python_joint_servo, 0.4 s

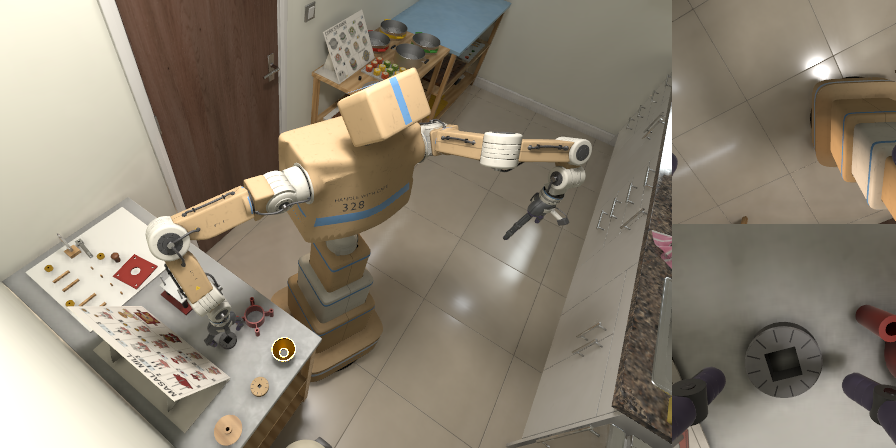R joints -2 93 -57 109 -32 -13 0, 138 -527 51, 0 0 -100, -18 98 0, 71, tips 0 -44 146, 0 44 147. L joints 126 -13 104 91 84 34 -76, 385 414 403, 0 0 -100, 0 -100 0, 126, tips 0 75 146, 0 -74 147. Torso joints 642. Base. Camera 652 -552 1305, -48 38 -79, 50 86 10
right.servo_j([-0.026, 1.621, -0.991, 1.905, -0.566, -0.233, 0.002])
right.gripper.move(0.071)
right.move_thumb(0.000, -0.044, 0.146)
right.move_index(0.000, 0.044, 0.147)
left.servo_j([2.195, -0.221, 1.820, 1.593, 1.462, 0.601, -1.328])
left.gripper.move(0.126)
left.move_thumb(0.000, 0.075, 0.146)
left.move_index(0.000, -0.074, 0.147)
torso.move(0.642)
base.move(0.000, 0.000, 0.000)

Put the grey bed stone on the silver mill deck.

right.servo_j([-0.028, 1.590, -0.990, 1.881, -0.568, -0.249, -0.010])
right.move_thumb(0.000, -0.044, 0.145)
right.move_index(0.000, 0.043, 0.147)
left.servo_j([2.195, -0.222, 1.821, 1.592, 1.462, 0.602, -1.326])
